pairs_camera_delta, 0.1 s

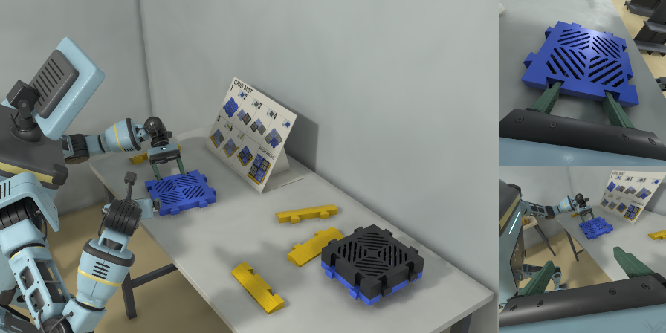R -300 101 1583, -7 -7 100, 99 -14 6, 110. L -287 38 2224, 33 88 -34, -92 22 -32, 78. Base. Camera 1978, -3 -86 -51

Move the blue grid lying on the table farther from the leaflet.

R: position x=+0 y=+0 z=+0 | L: position x=+0 y=-8 z=-5 rotation rx=-0.1 ry=+0.0 rz=-0.1 grip=-18
